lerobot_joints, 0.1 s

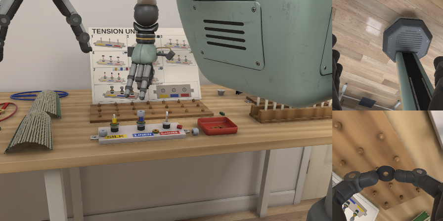R joints 101 17 -117 77 -68 16 22, 609 -117 96, -1 2 -100, -61 79 2, 19, tips 0 -21 129, 23 86 142, 0 16 130, -23 92 138. L joints 147 53 -123 140 -75 32 -99, 360 245 283, 0 0 -100, 0 -100 0, 126, tips 0 76 145, 23 -74 147, 0 -74 147, -23 -74 147. Torso joints 708. Base. Camera -178 380 356, 76 -56 -34, -59 -81 2
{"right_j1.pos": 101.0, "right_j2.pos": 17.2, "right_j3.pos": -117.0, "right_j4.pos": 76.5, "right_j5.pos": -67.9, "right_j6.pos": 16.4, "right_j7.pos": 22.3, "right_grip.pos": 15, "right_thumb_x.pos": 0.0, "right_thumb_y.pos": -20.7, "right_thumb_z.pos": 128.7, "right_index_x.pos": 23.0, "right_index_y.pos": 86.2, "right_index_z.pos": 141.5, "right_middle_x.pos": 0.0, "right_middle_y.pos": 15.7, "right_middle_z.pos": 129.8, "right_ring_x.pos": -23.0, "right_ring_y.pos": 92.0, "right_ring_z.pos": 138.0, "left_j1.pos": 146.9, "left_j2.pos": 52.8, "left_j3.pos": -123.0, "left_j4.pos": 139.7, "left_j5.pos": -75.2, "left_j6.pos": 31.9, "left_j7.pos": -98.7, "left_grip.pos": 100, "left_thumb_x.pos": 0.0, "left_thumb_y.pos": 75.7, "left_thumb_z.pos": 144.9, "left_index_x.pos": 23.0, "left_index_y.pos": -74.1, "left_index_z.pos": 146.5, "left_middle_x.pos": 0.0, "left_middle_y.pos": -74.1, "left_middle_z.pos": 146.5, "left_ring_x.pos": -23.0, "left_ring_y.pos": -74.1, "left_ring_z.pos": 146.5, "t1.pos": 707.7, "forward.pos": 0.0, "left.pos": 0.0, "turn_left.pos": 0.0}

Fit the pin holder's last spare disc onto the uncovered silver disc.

{"right_j1.pos": 102.7, "right_j2.pos": 21.2, "right_j3.pos": -116.5, "right_j4.pos": 90.3, "right_j5.pos": -67.2, "right_j6.pos": 12.4, "right_j7.pos": 20.7, "right_grip.pos": 3, "right_thumb_x.pos": 0.0, "right_thumb_y.pos": -18.1, "right_thumb_z.pos": 127.6, "right_index_x.pos": 23.0, "right_index_y.pos": 86.5, "right_index_z.pos": 141.4, "right_middle_x.pos": 0.0, "right_middle_y.pos": 12.5, "right_middle_z.pos": 128.1, "right_ring_x.pos": -23.0, "right_ring_y.pos": 92.5, "right_ring_z.pos": 137.7, "left_j1.pos": 146.9, "left_j2.pos": 52.7, "left_j3.pos": -123.0, "left_j4.pos": 139.7, "left_j5.pos": -75.2, "left_j6.pos": 31.8, "left_j7.pos": -98.6, "left_grip.pos": 100, "left_thumb_x.pos": 0.0, "left_thumb_y.pos": 75.8, "left_thumb_z.pos": 144.8, "left_index_x.pos": 23.0, "left_index_y.pos": -74.1, "left_index_z.pos": 146.5, "left_middle_x.pos": 0.0, "left_middle_y.pos": -74.1, "left_middle_z.pos": 146.5, "left_ring_x.pos": -23.0, "left_ring_y.pos": -74.1, "left_ring_z.pos": 146.5, "t1.pos": 708.0, "forward.pos": -0.1, "left.pos": 0.0, "turn_left.pos": 0.0}
